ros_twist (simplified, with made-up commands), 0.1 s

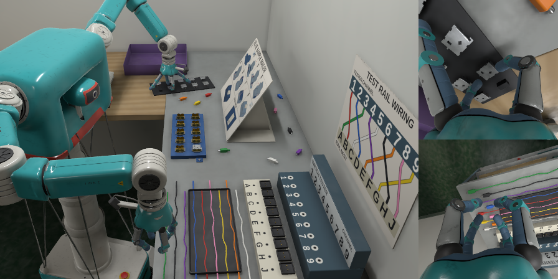R 523 -451 167, -1 0 -100, 68 73 0, 33, tips 0 -23 123, 22 0 123, 0 23 123, -23 0 123. L 229 553 18, 0 0 -100, 57 -82 0, 36, tips 0 24 111, 96 0 108, 0 -25 111, -94 0 110. Base. Camera 761 -992 870, -17 80 -58, 97 22 2

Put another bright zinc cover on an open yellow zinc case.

right_twist: {linear: {x: 0.000, y: 0.000, z: 0.000}, angular: {x: 0.00, y: 0.00, z: 0.00}}
right_gripper: {position: 0.033}
right_thumb: {thumb_x: 0.000, thumb_y: 0.000, thumb_z: 0.000}
right_index: {index_x: 0.000, index_y: 0.000, index_z: 0.000}
right_middle: {middle_x: 0.000, middle_y: 0.000, middle_z: 0.000}
right_ring: {ring_x: 0.000, ring_y: 0.000, ring_z: 0.000}
left_twist: {linear: {x: 0.003, y: -0.003, z: -0.010}, angular: {x: 0.00, y: 0.00, z: 0.00}}
left_gripper: {position: 0.036}
left_thumb: {thumb_x: 0.000, thumb_y: 0.000, thumb_z: 0.000}
left_index: {index_x: 0.000, index_y: 0.000, index_z: 0.000}
left_middle: {middle_x: 0.000, middle_y: 0.000, middle_z: 0.000}
left_ring: {ring_x: 0.000, ring_y: 0.000, ring_z: 0.000}
cmd_vel: {linear: {x: 0.000, y: 0.000}, angular: {z: 0.00}}
